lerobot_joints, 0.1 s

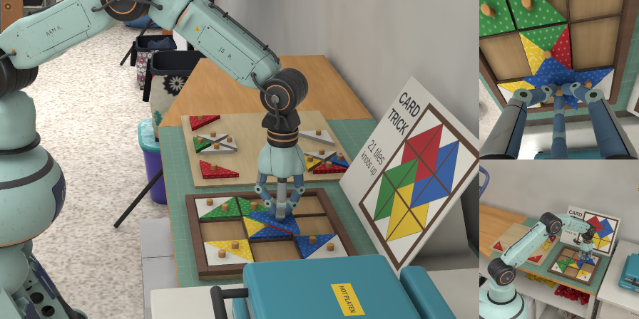R joints 30 48 69 3 57 7, 537 -316 85, 0 0 -100, 78 -62 0, 8, tips 0 -12 146, 11 6 147, -10 6 146. Torso joints 307. Base. Camera 249 -1680 842, 14 90 -42, 99 -14 2
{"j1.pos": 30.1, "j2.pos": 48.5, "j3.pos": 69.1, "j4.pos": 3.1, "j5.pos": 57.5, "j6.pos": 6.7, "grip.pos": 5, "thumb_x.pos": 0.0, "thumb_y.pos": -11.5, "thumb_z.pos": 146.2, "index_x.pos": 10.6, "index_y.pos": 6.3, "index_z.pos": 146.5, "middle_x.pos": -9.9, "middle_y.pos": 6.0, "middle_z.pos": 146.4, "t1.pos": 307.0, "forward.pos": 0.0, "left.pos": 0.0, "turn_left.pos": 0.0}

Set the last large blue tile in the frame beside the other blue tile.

{"j1.pos": 30.0, "j2.pos": 48.2, "j3.pos": 69.6, "j4.pos": 3.1, "j5.pos": 57.3, "j6.pos": 6.8, "grip.pos": 0, "thumb_x.pos": 0.0, "thumb_y.pos": 3.2, "thumb_z.pos": 138.7, "index_x.pos": -7.6, "index_y.pos": -5.4, "index_z.pos": 134.5, "middle_x.pos": 7.4, "middle_y.pos": -4.1, "middle_z.pos": 134.9, "t1.pos": 307.0, "forward.pos": -0.1, "left.pos": -16.4, "turn_left.pos": 0.0}
